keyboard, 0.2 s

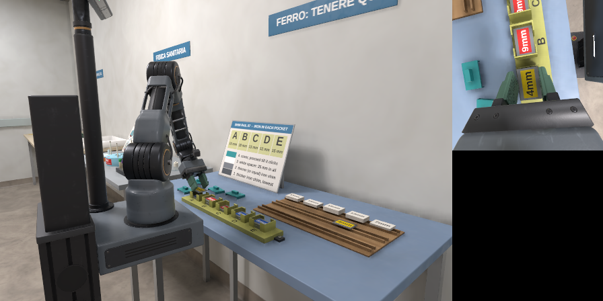R -110 330 1121, 40 77 -50, -79 0 -62, 39. Base. Camera 395, 0 17 99, 100 2 0

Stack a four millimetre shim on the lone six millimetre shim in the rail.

> f5 s1 x11
